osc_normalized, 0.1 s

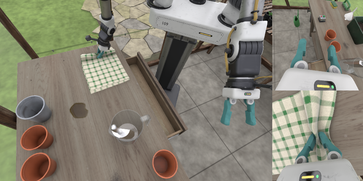R 288 -456 898, 30 -30 -90, -70 -72 0, 4. L 573 203 1162, 75 31 -58, 37 -93 0, 59. Camera 801 -39 1511, -50 -15 -85, -36 93 5

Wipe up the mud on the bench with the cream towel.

[0.000, 0.000, 0.000, 0.000, 0.000, 0.000, 0.95, 0.000, 0.000, 0.000, 0.000, 0.000, 0.000, -0.64]
